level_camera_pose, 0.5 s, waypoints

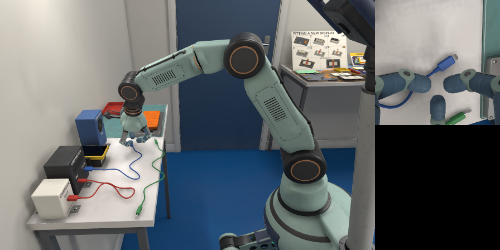R -213 485 789, -15 96 25, 55 -13 82, 17, tips 0 -17 133, 14 8 133, -14 9 133. Base. Camera 516, -1 47 88, 100 2 0
R447621447485596525555487582017t500500500i500500500m500500500 B500500500

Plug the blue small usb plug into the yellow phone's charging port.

R446623448485595526555486582018
